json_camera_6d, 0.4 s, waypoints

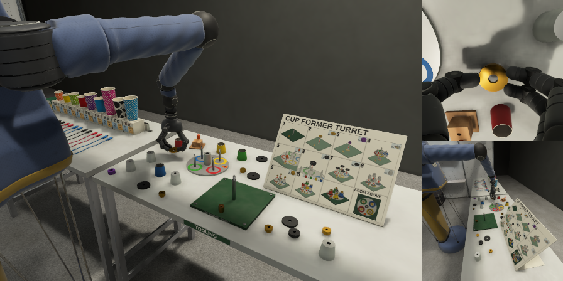R -192 48 1562, 2 92 40, -94 -13 33, 38, tips 0 -31 159, 15 29 161, -15 29 161. Base. Camera 710, -2 -91 -40
{"arm": {"position": [-0.192, 0.048, 1.562], "rotation": [-0.354, 0.381, -0.854, -0.935, -0.128, 0.331], "gripper": 0.038, "thumb": [0.000, -0.031, 0.159], "index": [0.015, 0.029, 0.161], "middle": [-0.015, 0.029, 0.161]}, "base": [0.000, 0.000, 0.000]}

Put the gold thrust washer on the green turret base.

{"arm": {"position": [-0.108, 0.042, 1.426], "rotation": [-0.354, 0.378, -0.855, -0.935, -0.129, 0.330], "gripper": 0.022, "thumb": [0.000, -0.023, 0.156], "index": [0.015, 0.024, 0.158], "middle": [-0.015, 0.023, 0.159]}, "base": [0.000, 0.000, 0.001]}
